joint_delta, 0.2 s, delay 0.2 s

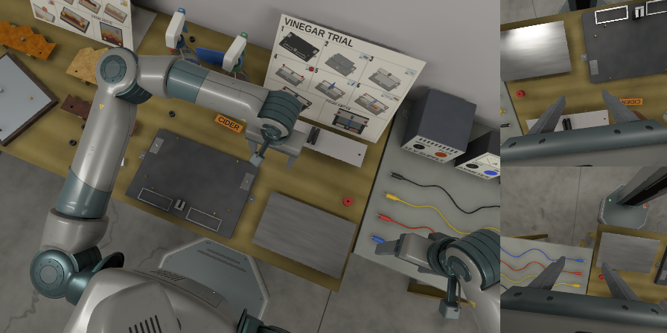R joints 162 76 -129 124 -60 107 -133, 371 -437 203, 0 1 -100, 0 100 1, 90. L joints 106 8 -84 97 -73 95 -88, 506 -74 140, -1 -1 -100, 0 100 -1, 90. Torso joints 596. Base. Camera 236 -123 974, 25 11 -96, 38 -92 0

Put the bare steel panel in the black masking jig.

R337547586594485363565500 L478492529668464386676499 B500500500
